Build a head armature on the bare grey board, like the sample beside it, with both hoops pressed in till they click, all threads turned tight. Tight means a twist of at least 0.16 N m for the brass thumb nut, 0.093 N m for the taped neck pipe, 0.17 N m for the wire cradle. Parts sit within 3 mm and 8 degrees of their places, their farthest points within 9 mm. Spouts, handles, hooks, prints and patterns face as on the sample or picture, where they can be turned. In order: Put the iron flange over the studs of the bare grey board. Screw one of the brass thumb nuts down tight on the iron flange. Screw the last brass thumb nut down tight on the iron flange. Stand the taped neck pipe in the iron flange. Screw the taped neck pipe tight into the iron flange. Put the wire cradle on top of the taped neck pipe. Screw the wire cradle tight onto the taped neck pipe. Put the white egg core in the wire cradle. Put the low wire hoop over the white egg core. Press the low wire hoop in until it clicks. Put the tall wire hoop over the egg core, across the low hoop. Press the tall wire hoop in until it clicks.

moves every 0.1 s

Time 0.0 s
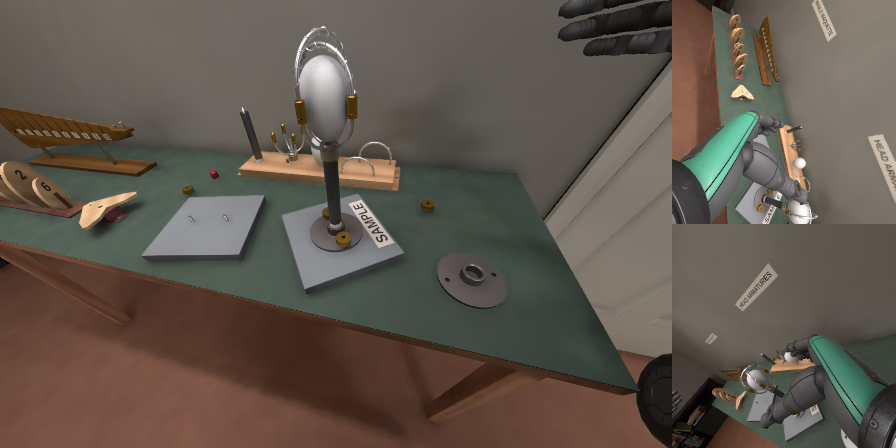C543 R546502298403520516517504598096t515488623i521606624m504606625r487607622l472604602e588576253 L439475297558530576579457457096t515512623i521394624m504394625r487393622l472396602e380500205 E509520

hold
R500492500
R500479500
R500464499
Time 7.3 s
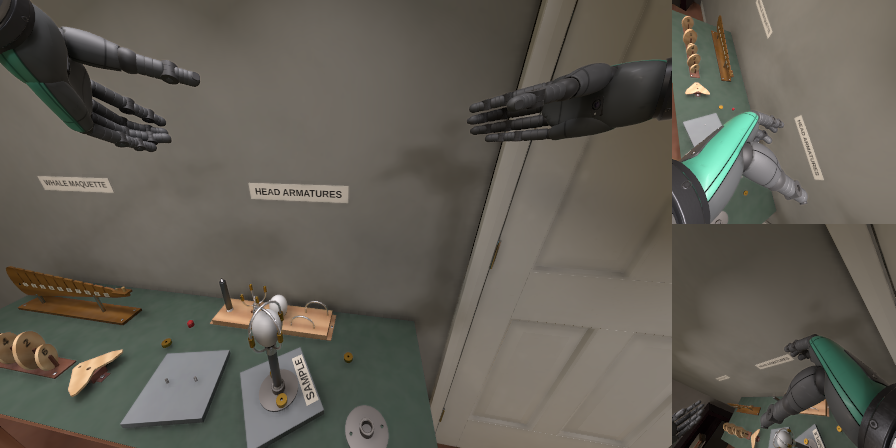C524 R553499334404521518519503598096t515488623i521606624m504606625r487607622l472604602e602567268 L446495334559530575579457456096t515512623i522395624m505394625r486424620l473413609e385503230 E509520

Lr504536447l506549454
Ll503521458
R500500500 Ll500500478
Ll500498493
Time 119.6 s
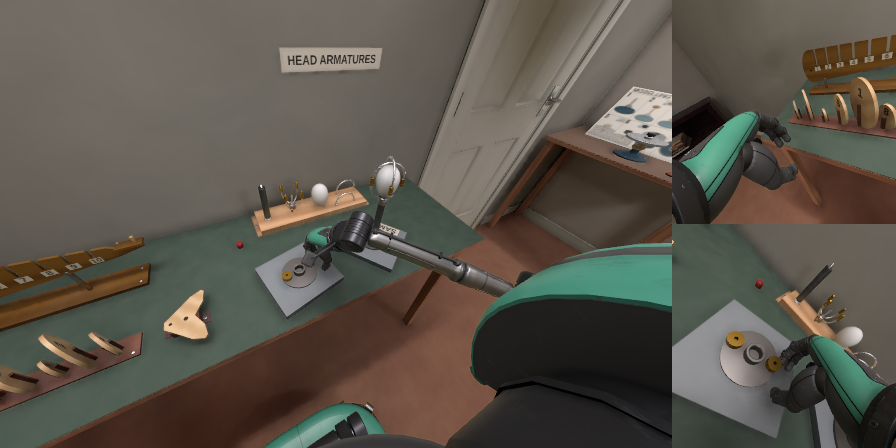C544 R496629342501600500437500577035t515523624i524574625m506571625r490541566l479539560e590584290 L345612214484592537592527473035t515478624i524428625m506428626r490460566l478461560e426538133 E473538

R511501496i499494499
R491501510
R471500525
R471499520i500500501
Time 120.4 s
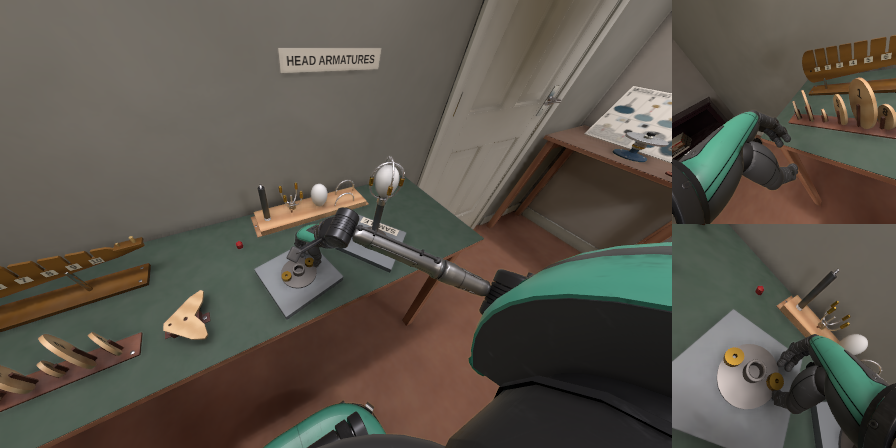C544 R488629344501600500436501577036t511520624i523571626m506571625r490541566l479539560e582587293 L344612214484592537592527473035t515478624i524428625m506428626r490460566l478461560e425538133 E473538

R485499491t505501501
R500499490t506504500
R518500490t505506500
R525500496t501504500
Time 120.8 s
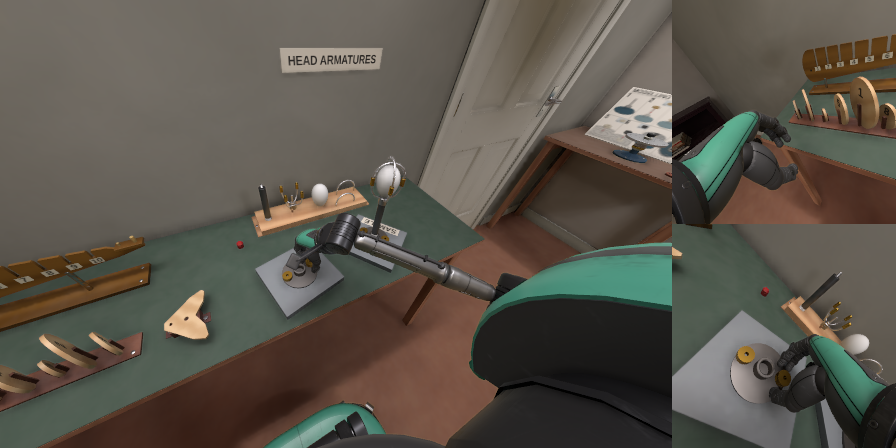C544 R490629340501600500436500577034t517523625i523571626m506571625r490541566l479539560e584587292 L345613214484592537592527473035t515478624i524428625m506428626r490460566l478461560e426538133 E473538

R519500504t499501500
R515500507t498499500
R515501504i500496499
R516500498i500495499
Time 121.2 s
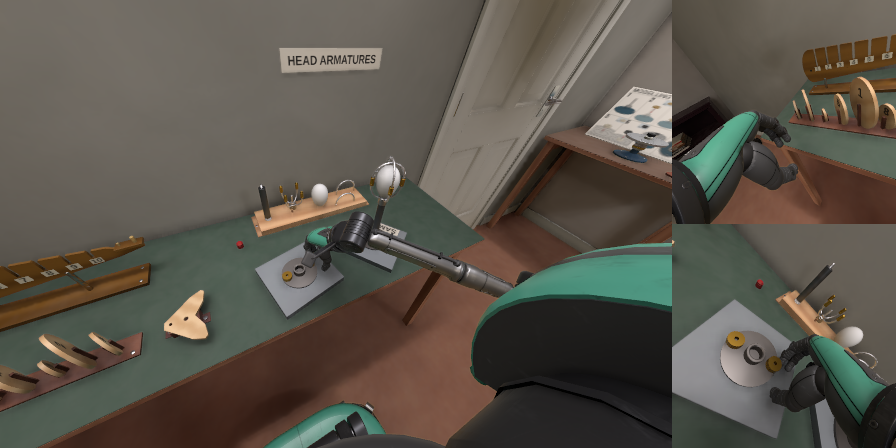C544 R496629342501600500436500577035t515522625i524574626m506571625r490541566l479539560e590584290 L345613214484592537592527473035t515478624i524428625m506428626r490460566l478461560e426538133 E473538

R511500496i500495499
R491500510i500495499
R471500525
R471499520i500499500
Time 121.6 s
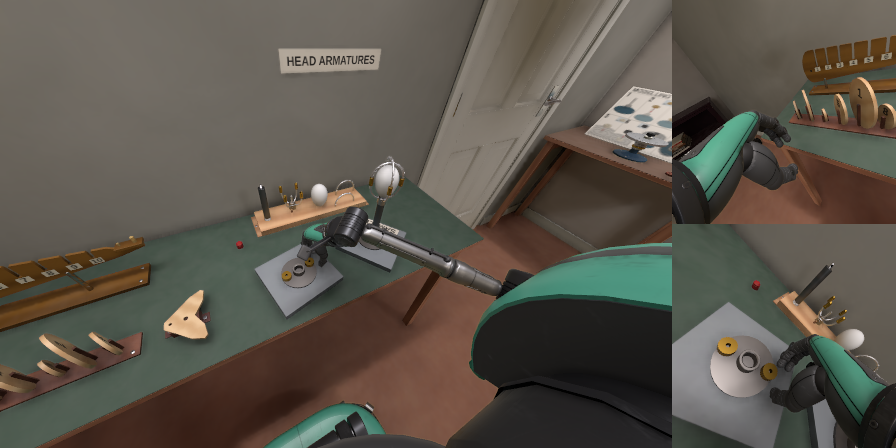C544 R491629348501600500436501577033t515522625i524569625m506571625r490541566l479539560e586585293 L345612214484592537592527473035t515478624i524428625m506428626r490460566l478461560e425538133 E473538

R485499503i500502501
R495500489
R494499485i500502500
R488500487t503501500
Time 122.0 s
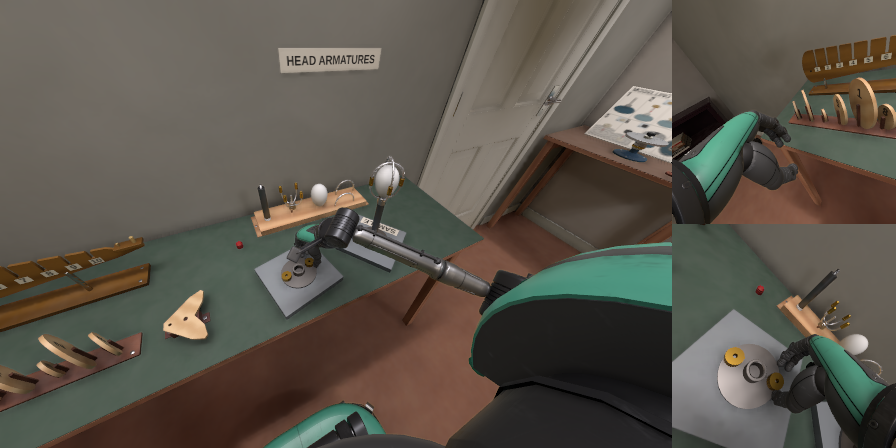C544 R489629345501600500436501577035t512521625i524571626m506571625r490541566l479539560e582587293 L344612214484592537592527473035t515478624i524428625m506428626r490460566l478461560e425538133 E473538

R485499491t504502500
R500499490t505504499
R518499489t505506499
R525500496t502504499
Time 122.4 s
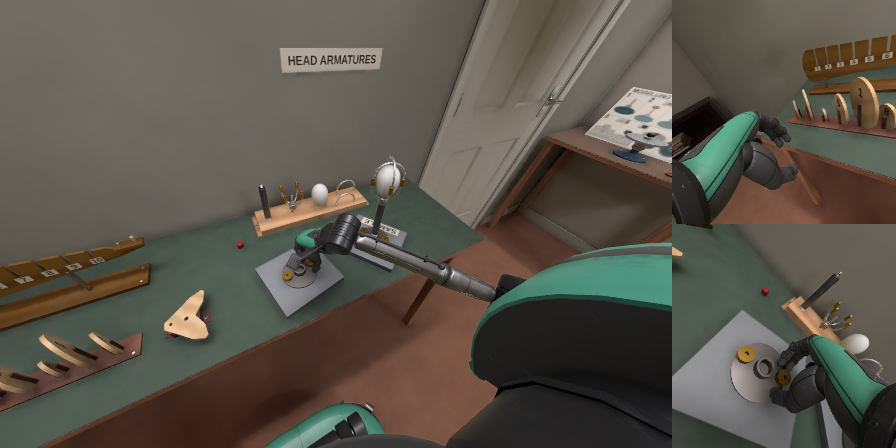C544 R491629340501600500436500577034t517523624i524572625m506572626r490541566l479539560e584587291 L345613214484592537592527473035t515478624i524428625m506428626r490460566l478461560e426538133 E473538

R519500504t499500500
R515500507e512490502
R515501504i499495500
R515500498
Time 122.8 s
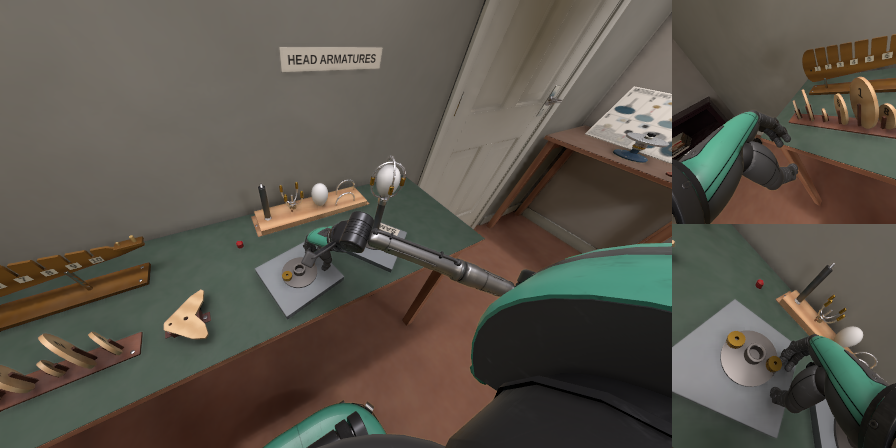C544 R496629342501600500436500577036t516523624i524576626m506571626r490541566l479539560e590583291 L345612214484592537592527473035t515478624i524428625m506428626r490460566l478461560e426538133 E473538

R511500496i499493499
R491500510i499494499
R472500525
R471499520
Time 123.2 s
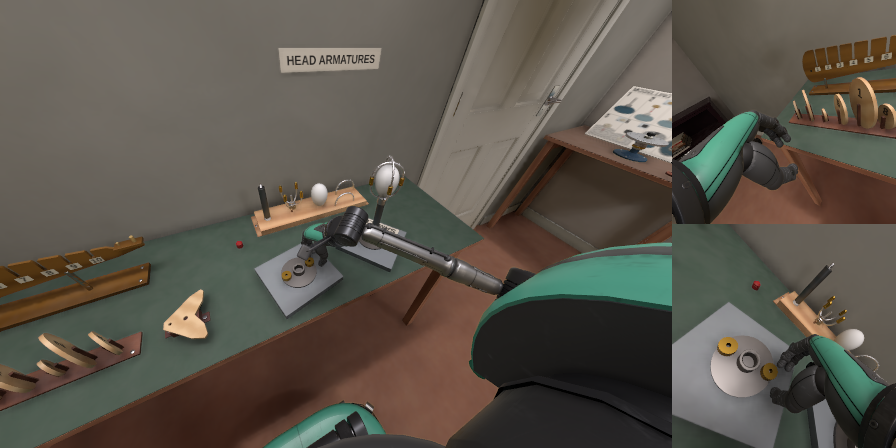C544 R491629347501600500436501577032t515523624i523568625m506571626r490541566l479539560e586585293 L345612214484592537592527473035t515478624i524428625m506428626r490460566l478461560e425538133 E473538

R485499503i501502500
R495500489
R493499485i501503500
R487500488
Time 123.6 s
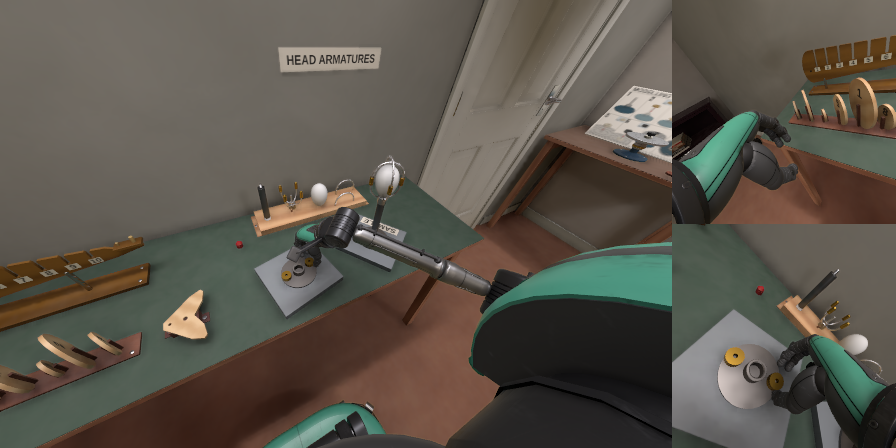C544 R488629344501600500436501577036t512520624i524571625m506571626r490541566l479539560e582587293 L344612214484592537592527473035t515478624i524428625m506428626r490460566l478461560e425538133 E473538

R485500491t504502500
R500500491t505504500
R518499489t504506500
R525500496
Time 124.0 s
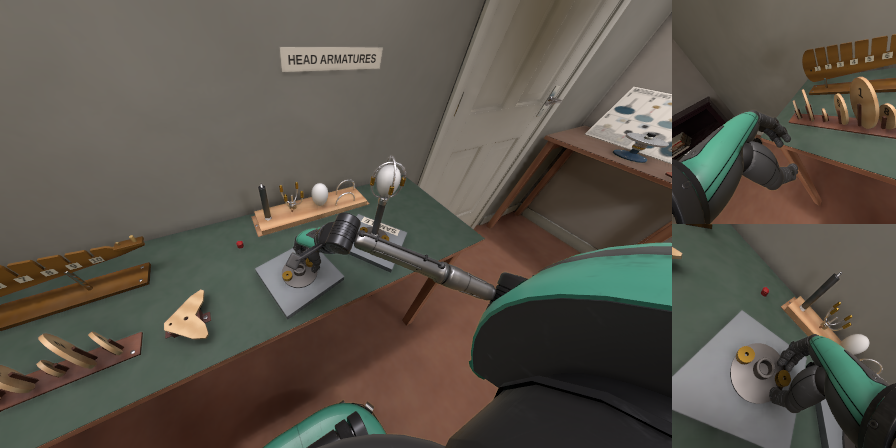C544 R489628341501600500436500577034t516522624i524572625m506571626r490541566l479539560e585587292 L345612214485592537592527473035t515478624i524428625m506428626r490460566l478461560e426538133 E473538

R520500504t499501500
R515500507t499499500
R515500504i499496500
R515500498t499499500i498494500
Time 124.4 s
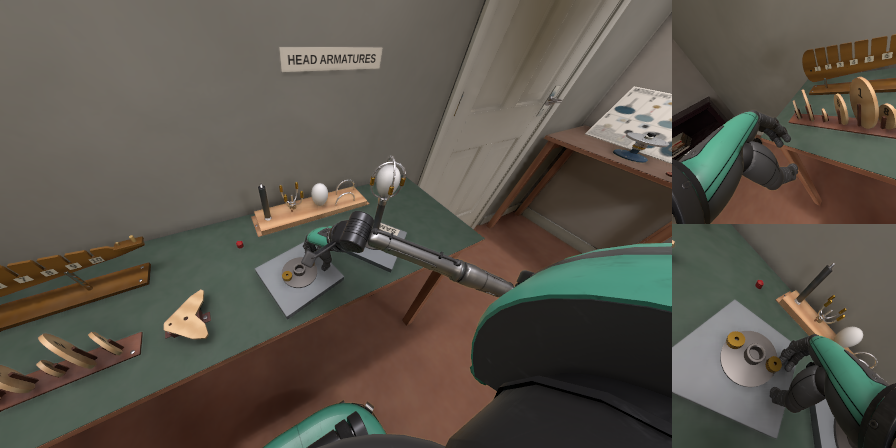C544 R497628342501600500437500577035t516522624i524574626m506571626r490541566l479539560e590584290 L345612214484592537592527473035t515478624i524428625m506428626r490460566l478461560e426538133 E473538

R511500496
R491500510i499495499
R472500525i500496499
R472499520i501500500
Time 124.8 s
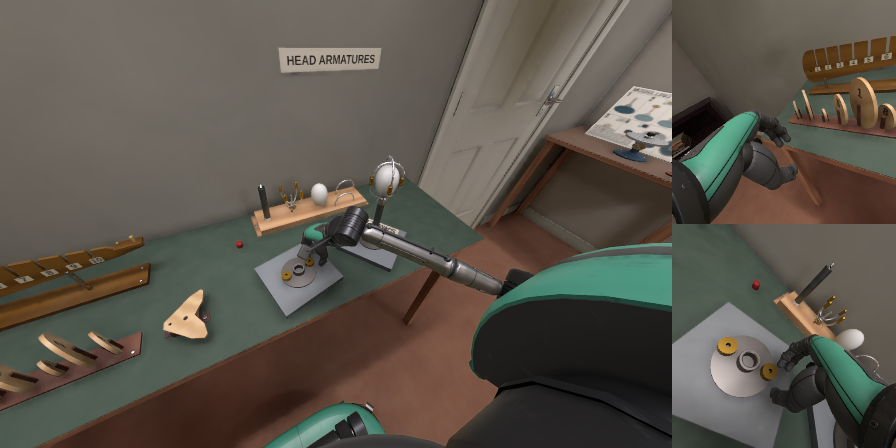C544 R491629347501600500436501577033t515522624i523569625m506571626r490541566l479539560e586585293 L345612214484592537592527473035t515478624i524428625m506428626r490460566l478461560e426538133 E473538

R485499503i501502500
R494500489
R493500485
R487500487t503500500
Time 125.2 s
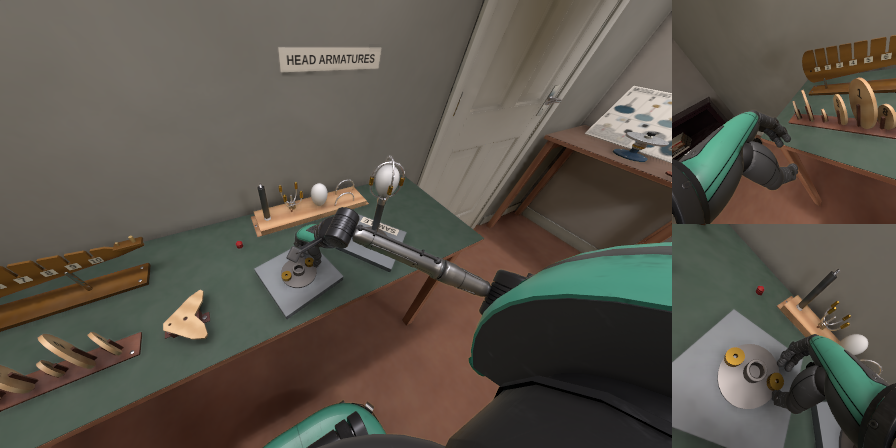C544 R488629344501600500436501577036t511520624i524571625m506571626r490541566l479539560e582587293 L344612214484592537592527473035t515478624i524428625m506428626r490460566l478461560e425538133 E473538

R485499492t505502500
R496499494
R510499496t505506500
R513500497t502506500
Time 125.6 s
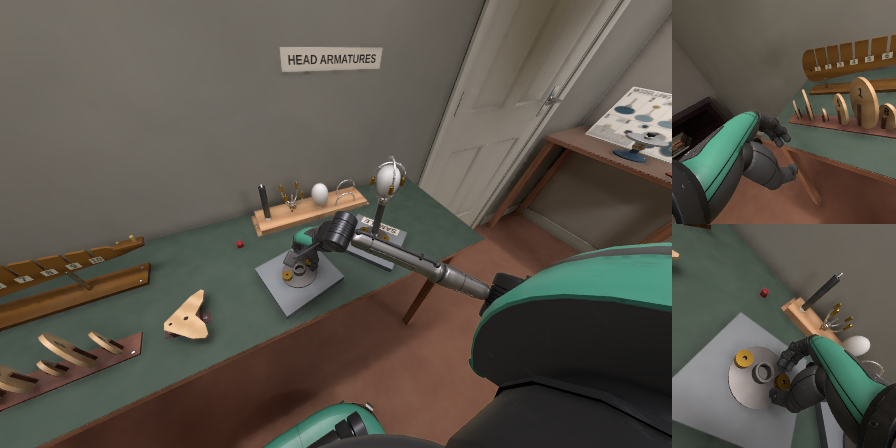C544 R488628342501600500436500577034t517522625i524571625m506571626r490541566l479539560e583588292 L345612214484592537592527473035t515478624i524428625m506428626r490460566l478461560e426538133 E473538

Rt500502500
Rt498499500
hold
hold
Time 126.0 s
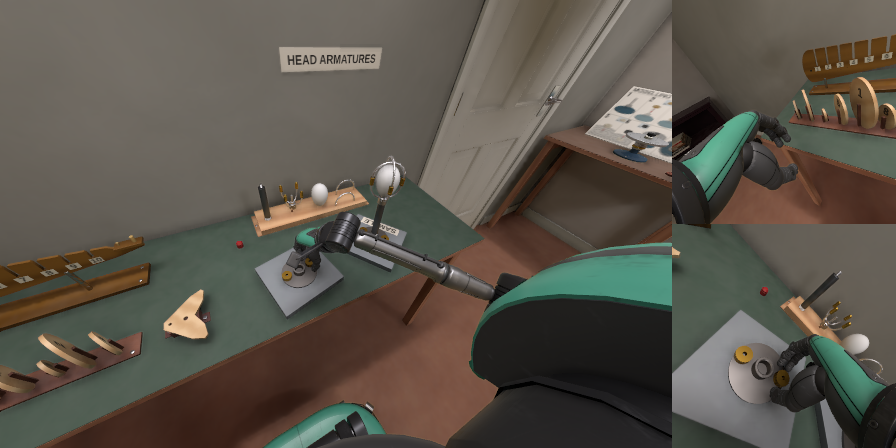C544 R489629341501600500436500577034t516523625i524571625m506571626r490541566l479539560e584587292 L345612214484592537592527473035t515478624i524428625m506428626r490460566l478461560e426538133 E473538

hold
hold
R504499496
R508499494
R511500499e512491499
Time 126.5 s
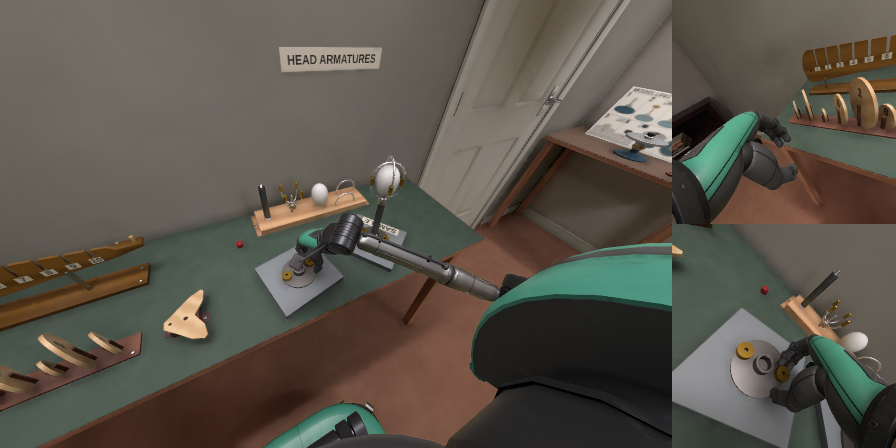C544 R491628340501600500436500577035t515522625i524572625m506572626r490541566l479539560e586587291 L345612214484592537592527473035t515478624i524428625m506428626r490460566l478461560e426538133 E473538

R512500506
R514500507i499498500
R516501503
R516501497i499496500
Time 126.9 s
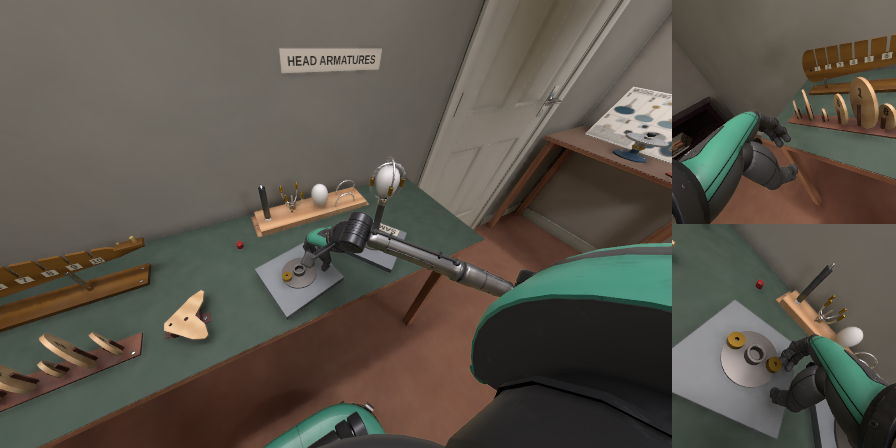C544 R496629342501600500437500577036t515522625i524575626m506571626r490541566l479539560e590583291 L345613214484592537592527473035t515478624i524428625m506428626r490460566l478461560e426538133 E473538

R511500496i499494500
R491500510
R471500525
R471499520
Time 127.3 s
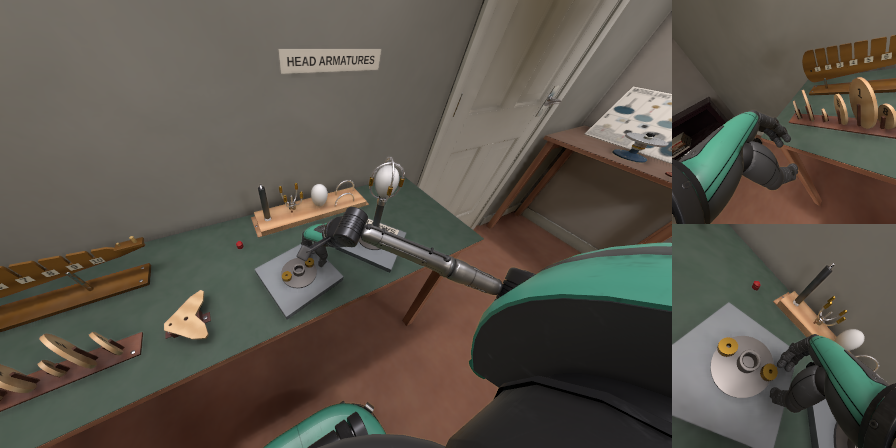C544 R491629348501600500436501577033t515522625i523569626m506571626r490541566l479539560e586585293 L345612214484592537592527473035t515478624i524428625m506428626r490460566l478461560e425538133 E473538

R485499503i501501500
R495499489i501502500
R493499485
R487500487
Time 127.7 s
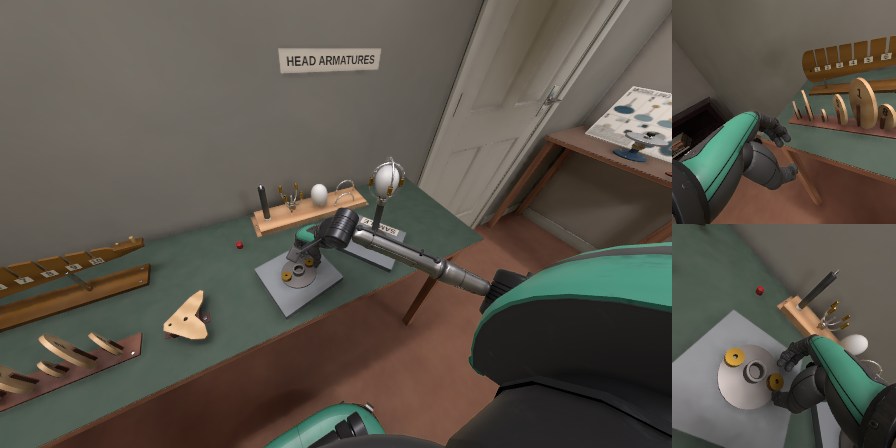C544 R488629344501600500436501577037t512520625i524571626m506571626r490541566l479539560e582587294 L344612214484592537592527473035t515478624i524428625m506428626r490460566l478461560e425538133 E473538

R485500491t505503500
R500499491
R519499490t504507499
R525500496t501504499
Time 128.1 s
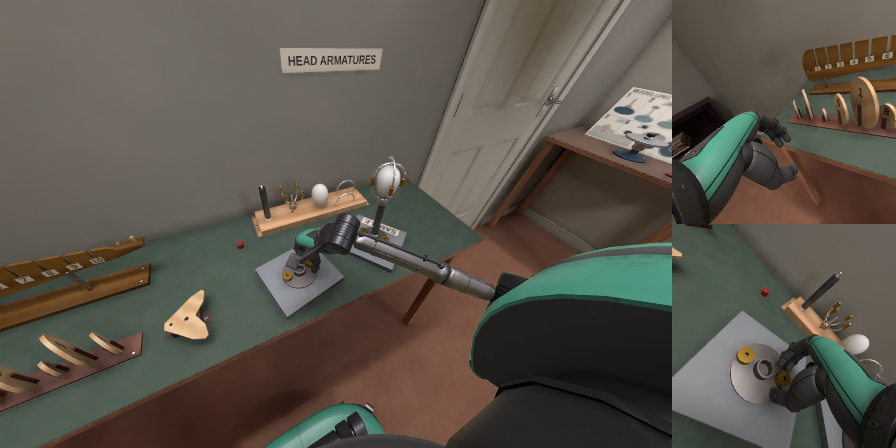C544 R490629340501600500436500577033t517523624i524571626m506571626r490541566l479539560e584587292 L345613214484592537592527473035t515478624i524428625m506428626r490460566l478461560e426538133 E473538

R519500504t499500500
R515500507
R515501503
R515500498t499499500i499495499
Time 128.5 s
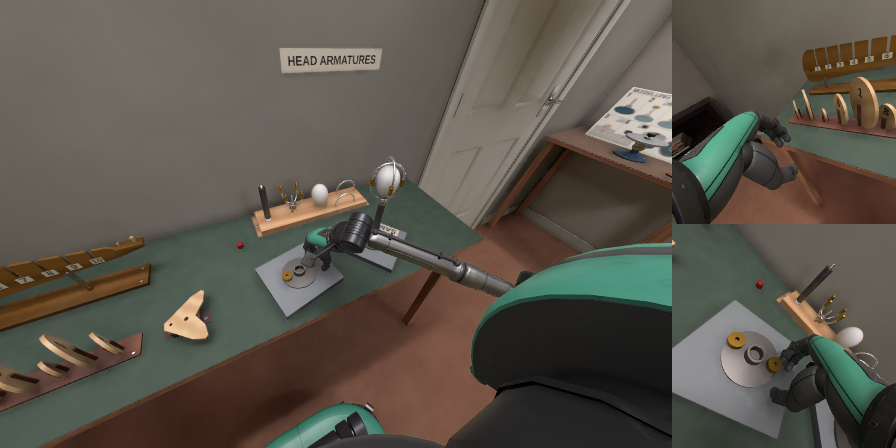C544 R495629342501600500436500577036t516523624i524575626m506571626r490541566l479539560e590584291 L345613214484592537592527473035t515478624i524428625m506428626r490460566l478461560e426538133 E473538

R511500496i499494499
R492500510
R472500524i499495499
R472499520i500498499
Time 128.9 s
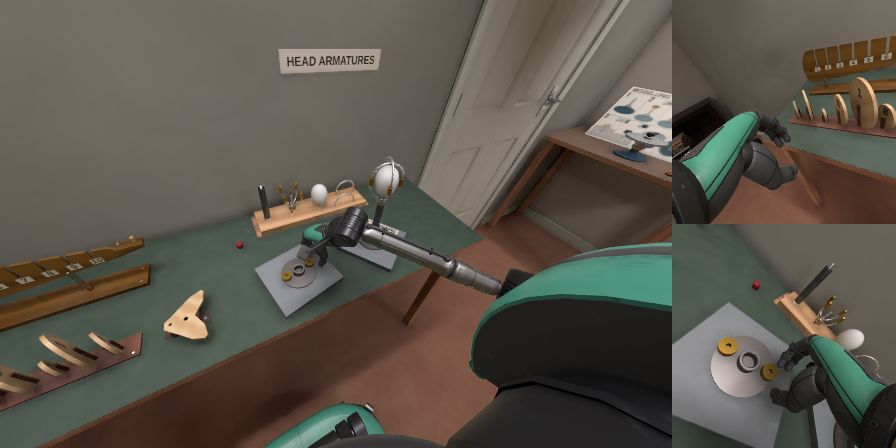C544 R491629347501600500436501577033t515522624i523569625m506571626r490541566l479539560e586585293 L345612214484592537592527473035t515478624i524428625m506428626r490460566l478461560e425538133 E473538

R485500503i500501500
R494500490i501502501
R493499485i500502501
R488499488t503502500i500501500
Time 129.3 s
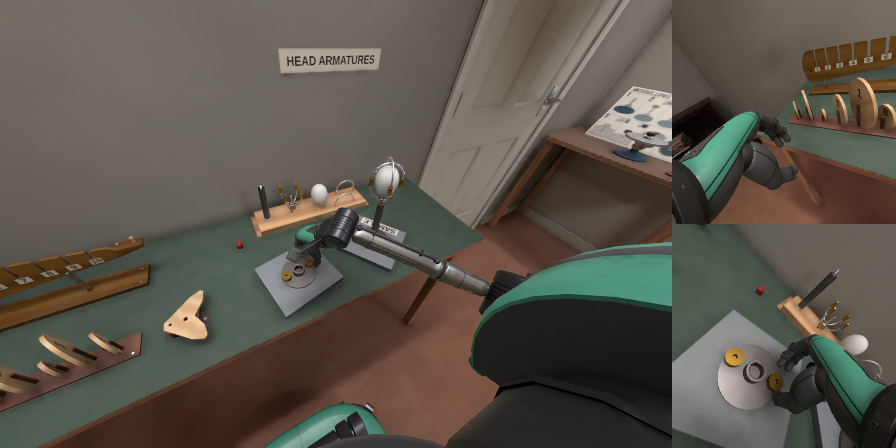C544 R488629344501600500436501577036t511520624i524571626m506571626r490541566l479539560e582587293 L344612214484592537592527473035t515478624i524428625m506428626r490460566l478461560e425538133 E473538

R485500491t505503500
R500500490t506504500
R518499489t506507500
R525499496t502504500
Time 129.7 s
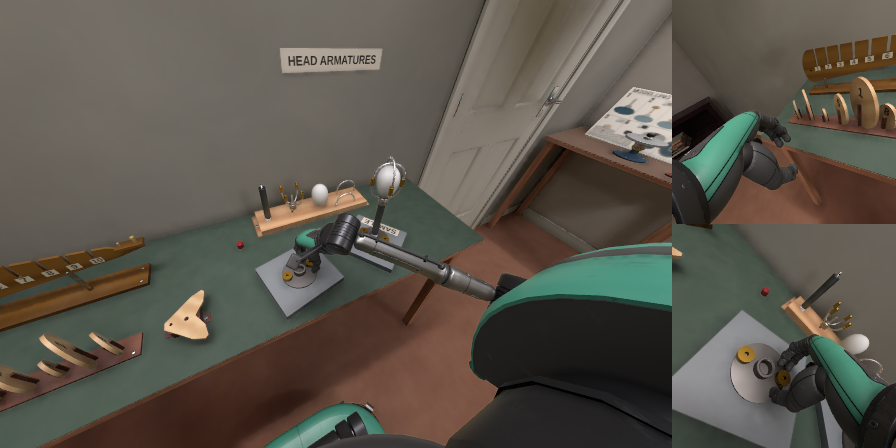C544 R491629340501600500436500577033t517523625i523571625m506571626r490541566l479539560e584587292 L345613214484592537592527473035t515478624i524428625m506428626r490460566l478461560e426538133 E473538

R519500504t499501500
R515500507t498499500
R514501503
R515500498i500495500e515489499
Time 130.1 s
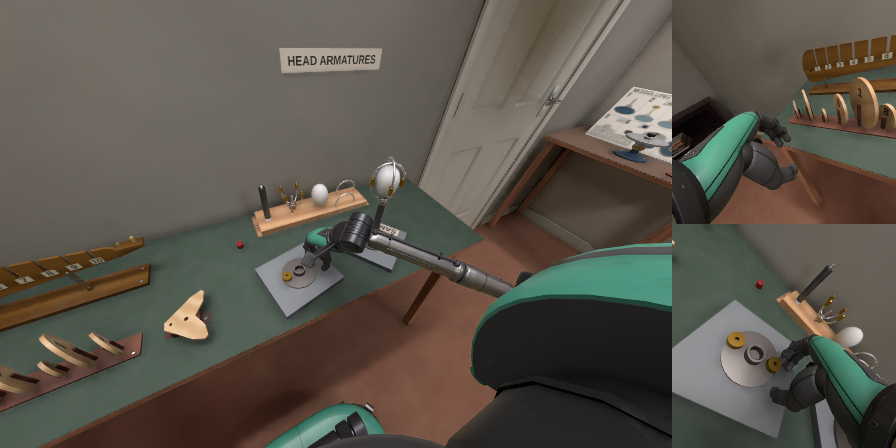C544 R496629342501600500437500577035t515523625i524575626m506571626r490541566l479539560e590584290 L345613214484592537592527473035t515478624i524428625m506428626r490460566l478461560e426538133 E473538

R511500496i500494500
R491500510i500494500
R471500525i500495499
R471499520
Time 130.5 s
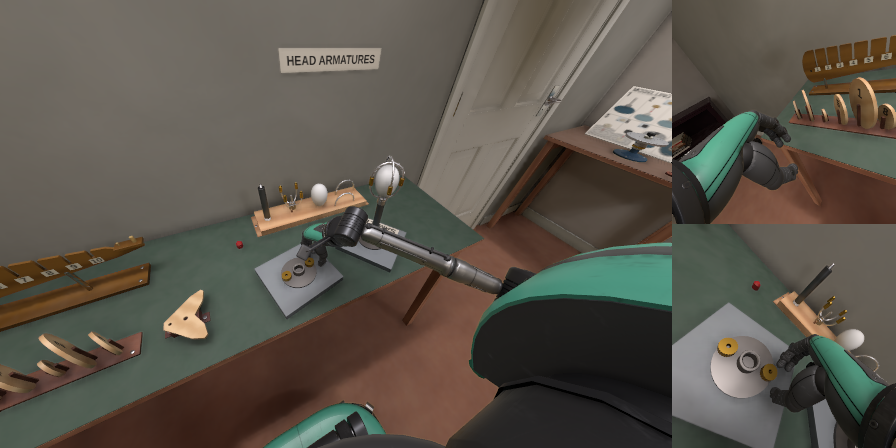C544 R491629347501600500436501577032t515523625i524568625m506571626r490541566l479539560e586585293 L345612214484592537592527473035t515478624i524428625m506428626r490460566l478461560e425538133 E473538

R485499503i500501500
R495499490i500503501
R493499485
R487500487t504501500i500502500
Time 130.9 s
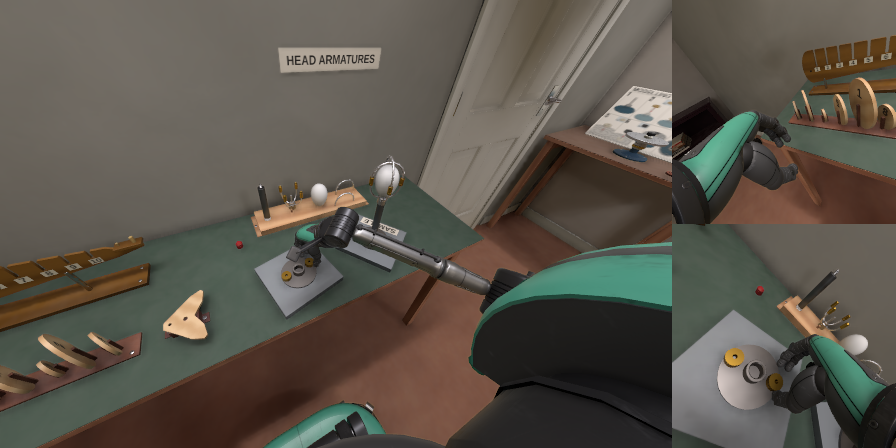C544 R488629344501600500436501577036t511520625i524571626m506571626r490541566l479539560e582587294 L344612214484592537592527473035t515478624i524428625m506428626r490460566l478461560e425538133 E473538

R485500491t505502500
R500500491t505505500
R519499490t504507499
R525500495t501504499
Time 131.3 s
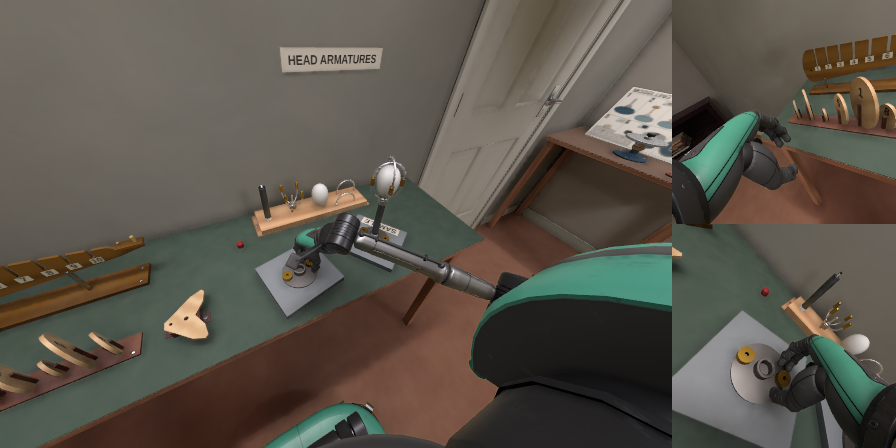C544 R489629341501600500436500577034t516523625i524571625m506571626r490541566l479539560e585587292 L345613214485592537592527473035t515478624i524428625m506428626r490460566l478461560e426538133 E473538

R519499504t499500500
R515500507
R515501504i499496499
R515501497i499495499
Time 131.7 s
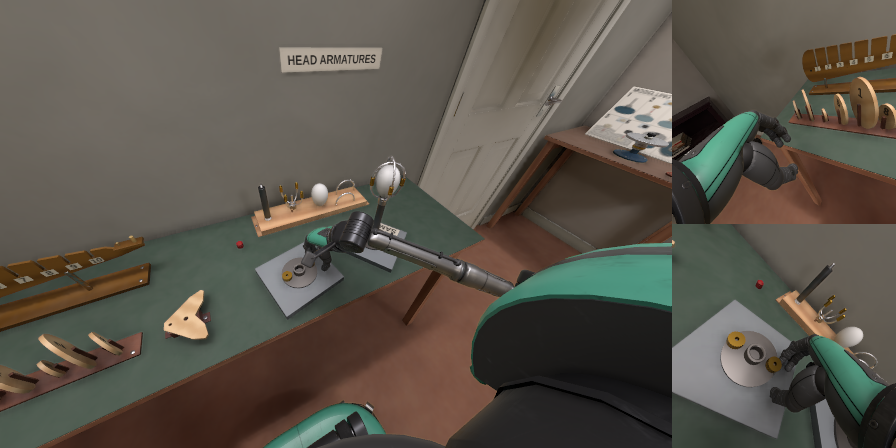C544 R496629342501600500437500577035t516523625i524574626m506571626r490541566l479539560e590583291 L345612214484592537592527473035t515478624i524428625m506428626r490460566l478461560e426538133 E473538

R511500496i499494499
R491500510
R472500525i500496500
R472499520i500499500
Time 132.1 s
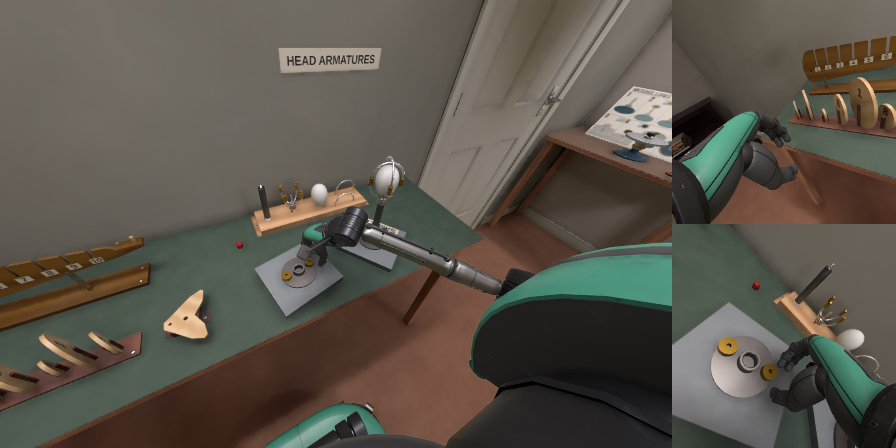C544 R491629347501600500436501577033t515522625i523569625m506571626r490541566l479539560e586585293 L345612214484592537592527473035t515478624i524428625m506428626r490460566l478461560e425538133 E473538

R485499503i501501500
R494499489i501502500
R493499485
R487500487
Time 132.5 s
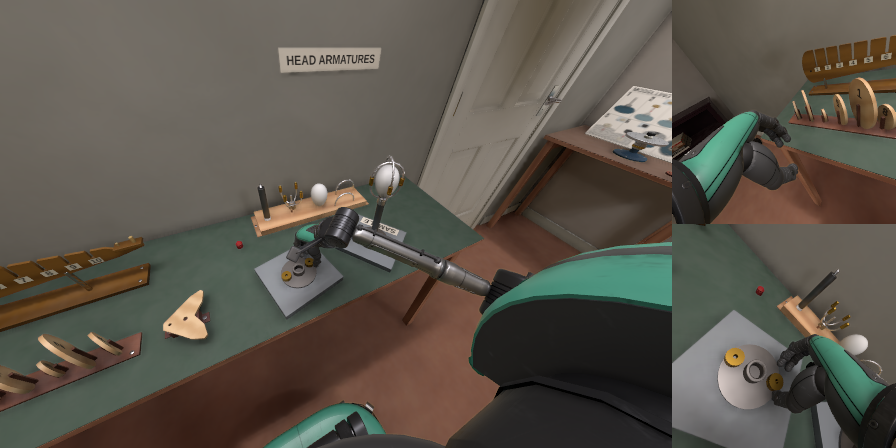C544 R488629344501600500436501577036t511520625i524571625m506571626r490541566l479539560e582587293 L344612214484592537592527473035t515478624i524428625m506428626r490460566l478461560e425538133 E473538

R485500492t505502500
R496500494t505504499
R510499496t504506499
R513499497t502505499
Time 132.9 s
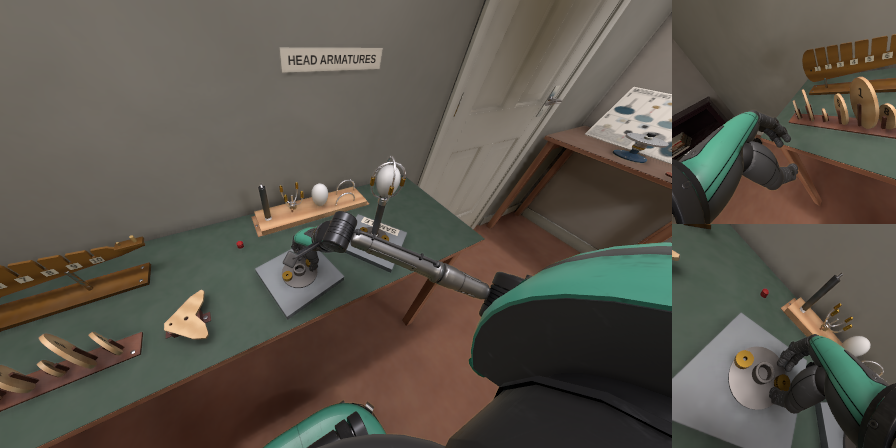C544 R488629342501600500436500577034t517523624i524571625m506571626r490541566l479539560e583588292 L345612214484592537592527473035t515478624i524428625m506428626r490460566l478461560e426538133 E473538

R507499498500500500500t500501500
Rt498500500
Rt498499500
hold
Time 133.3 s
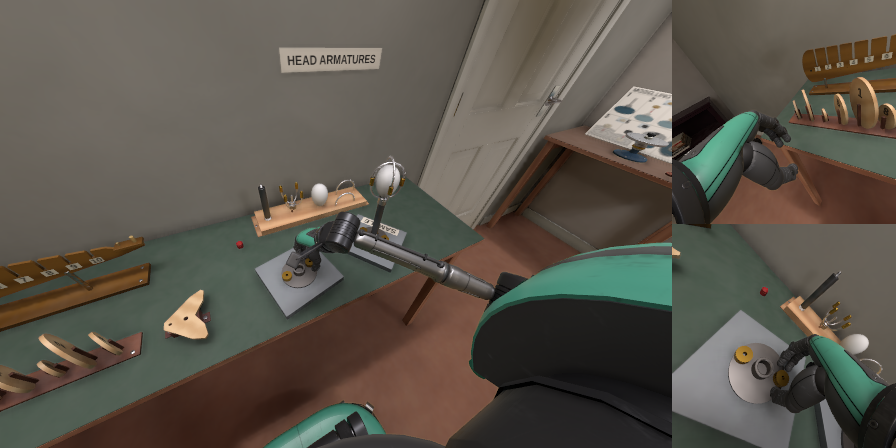C544 R489629341501600500436501577033t515523624i524571625m506571626r490541566l479539560e584587292 L345612214484592537592527473035t515478624i524428625m506428626r490460566l478461560e426538133 E473538

hold
R500500500
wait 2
R505500497
R510500494
R512500498
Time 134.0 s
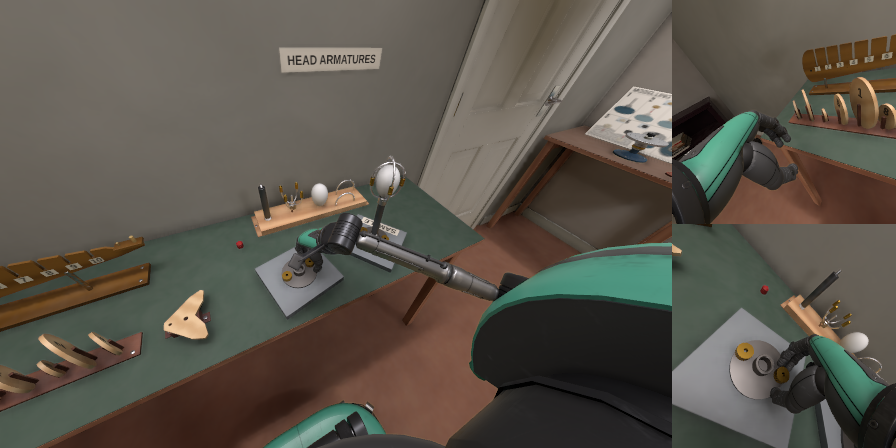C544 R491629340501600500436501577034t515523624i524571625m506571626r490541566l479539560e586586291 L345612214484592537592527473035t515478624i524428625m506428626r490460566l478461560e426538133 E473538

R512499505
R514500507i499497500
R516500504i498495500
R516500498e516488498
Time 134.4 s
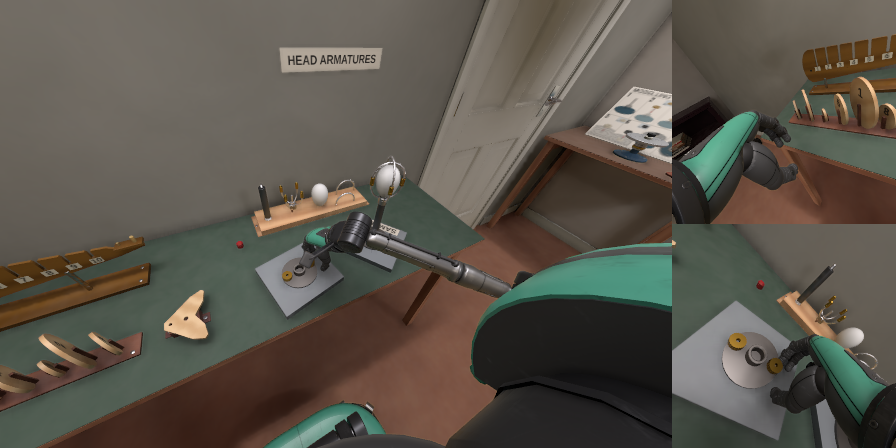C544 R496629342501600500436500577036t515523624i524576626m506572626r490541566l479539560e590584290 L345612214484592537592527473035t515478624i524428625m506428626r490460566l478461560e426538133 E473538

R511500496i498493499
R491500510i499494499
R472500525i500496499
R472499520i501500500
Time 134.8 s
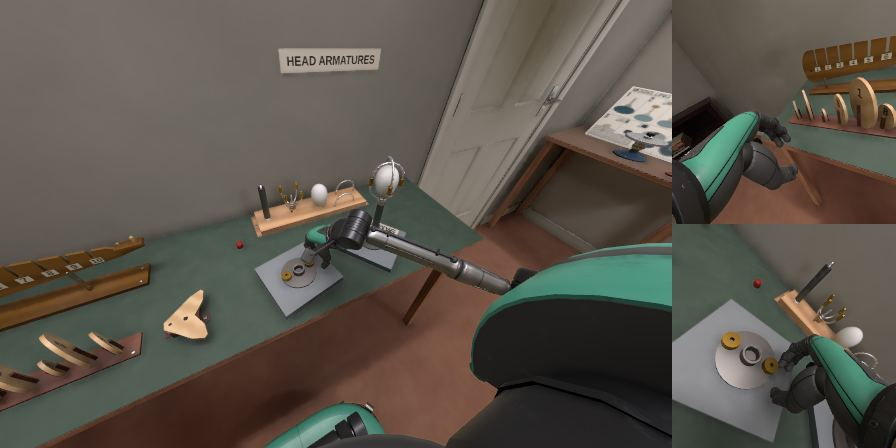C544 R493629346501600500436501577032t515523624i523568625m506571626r490541566l479539560e586584293 L344612214484592537592527473035t515478624i524428625m506428626r490460566l478461560e425538134 E473538

R485499503i501503500
R494499490
R493499485
R487500487t503500501
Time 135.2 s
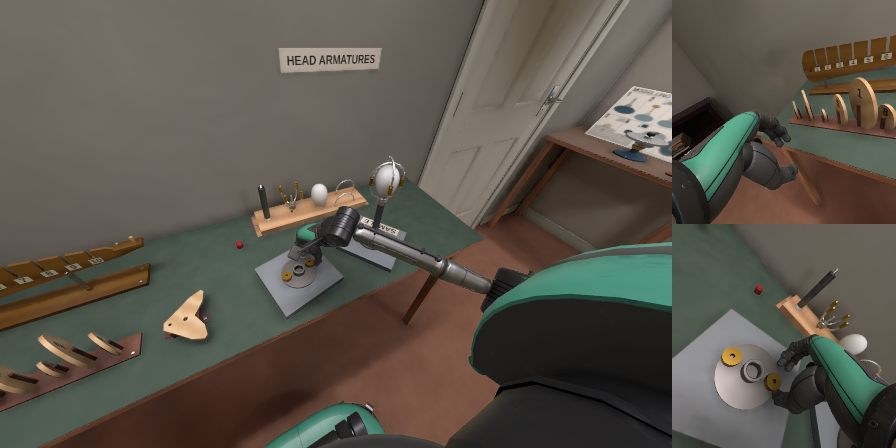C544 R489629345501600500436501577035t512521624i524571625m506571626r490541566l479539560e582586294 L344612214484592537592527473035t515478624i524428625m506428626r490460566l478461560e425538133 E473538

R485500492500499500500t504502501
R498500496500493500500t505504500
R513500498500487500500
R516500499500483500500t502505499
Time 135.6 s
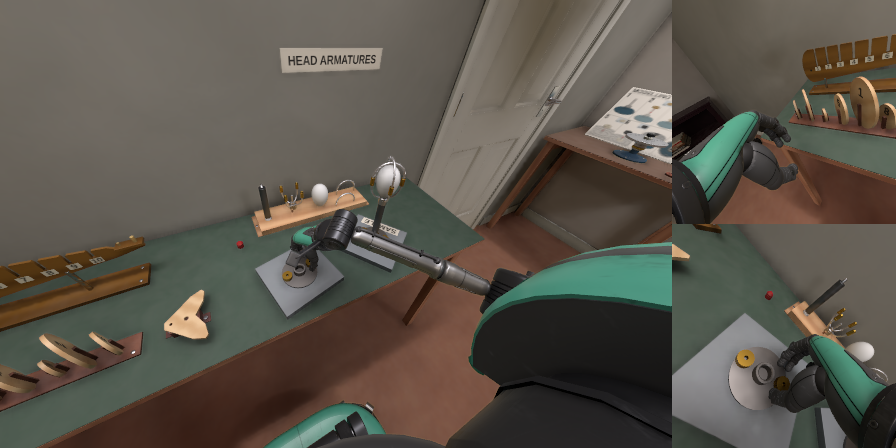C544 R487629342501600500432501573036t517521625i524571625m506571626r490541566l479539560e584586294 L345613214485592537592527473035t515478624i524428625m506428626r490460566l478461560e426538133 E473538

R509499500500484500500t500503500
R502499500500489500500t498500500
hold
hold
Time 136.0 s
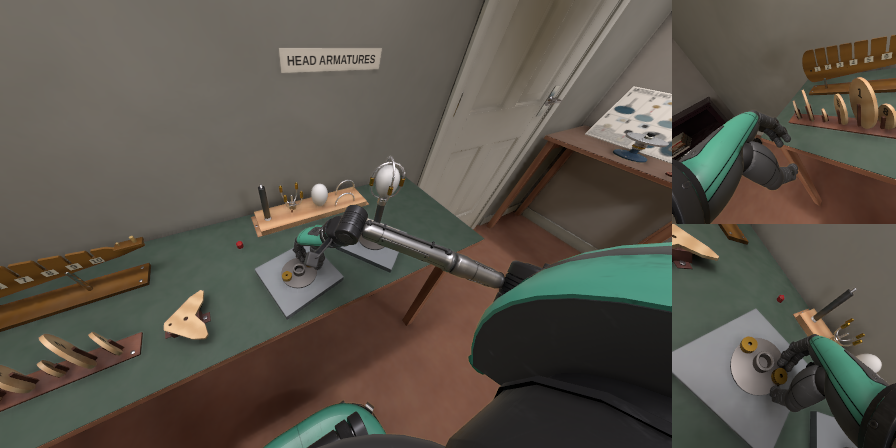C544 R490629342501600500419501559033t516523624i524571625m506571626r490541566l479539560e587582295 L345612214484592537592527473035t515478624i524428625m506428626r490460566l478461560e426538133 E473538

Rt499499500
hold
hold
hold
R499500500500507501500
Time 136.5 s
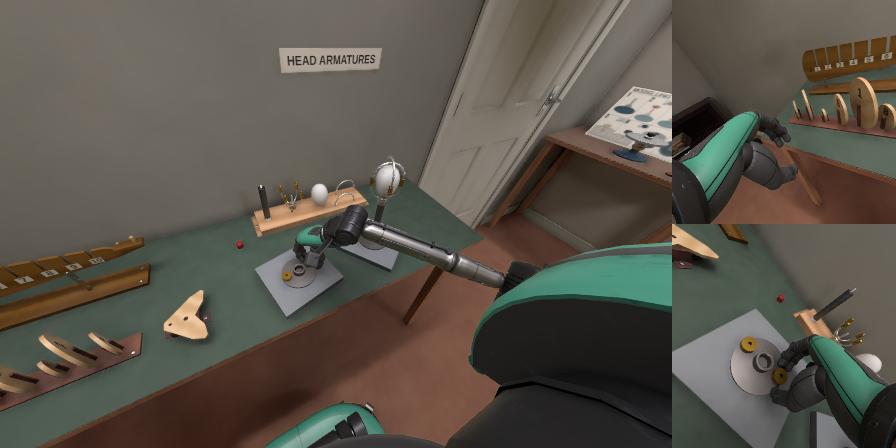C544 R490629342501600500420501559034t515523624i524571625m506571626r490541566l479539560e587582295 L345612214484592537592527473035t515478624i524428625m506428626r490460566l478461560e426538133 E473538

R498501500499513501500
R498501500499517501500
R499501499500516500500
R503500495500511500500
